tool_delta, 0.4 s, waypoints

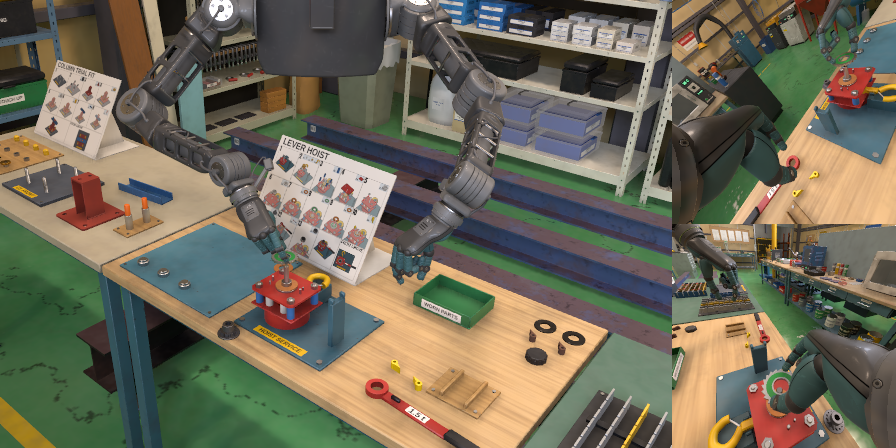R -102 767 1329, 48 87 9, 17 0 -99, 27, tips 14 19 125, 15 76 125, 6 45 62, -10 43 55. L 168 732 1177, 0 100 1, 93 -1 37, 17, tips 15 -25 125, 15 -70 125, 6 -43 74, -10 -40 66. Base. Camera 947, 1 46 89, 100 -2 0

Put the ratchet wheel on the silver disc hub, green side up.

R497502507500500499484t502519496i502481496m500499501r500500500 L500500500500500499500t500500500i500501500m500500500r500500500 B500500500
